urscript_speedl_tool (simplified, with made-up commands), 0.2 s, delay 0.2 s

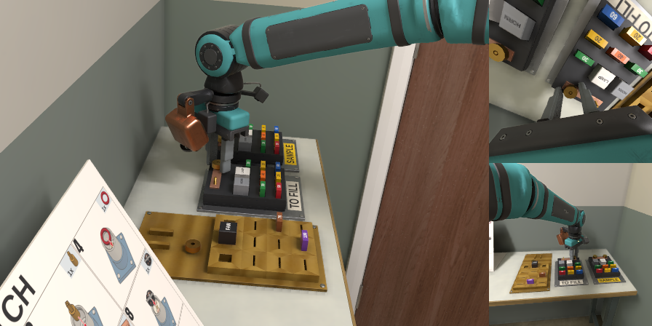R -17 472 902, 0 100 0, 68 0 -74, 31. Camera 521, 3 46 89, 100 -7 0

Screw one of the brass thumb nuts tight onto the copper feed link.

speedl(in_tool([0.001, -0.001, 0.002, 0.00, 0.00, 0.46]), a=5)
rq_move(255)
